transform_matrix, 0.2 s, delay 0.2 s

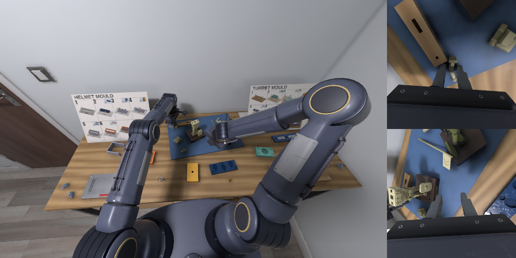R 457 -180 113, 44 2 -90, -75 -54 -38, 39. L 670 24 28, 0 0 -100, -87 49 0, 23. Base. Camera 49 -13 743, 62 -10 -78, -15 -99 0
right matrix: 0.496 -0.750 0.438 0.457 -0.840 -0.542 0.022 -0.180 0.221 -0.379 -0.899 0.113; gripper: 0.039
left matrix: -0.491 -0.871 -0.003 0.670 -0.871 0.491 -0.001 0.024 0.002 0.002 -1.000 0.028; gripper: 0.023
base: 0.000 0.000 0.000

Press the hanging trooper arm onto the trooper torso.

right matrix: 0.496 -0.750 0.438 0.457 -0.840 -0.543 0.021 -0.180 0.222 -0.378 -0.899 0.113
left matrix: -0.491 -0.871 -0.002 0.670 -0.871 0.491 -0.001 0.025 0.002 0.001 -1.000 0.026; gripper: 0.000
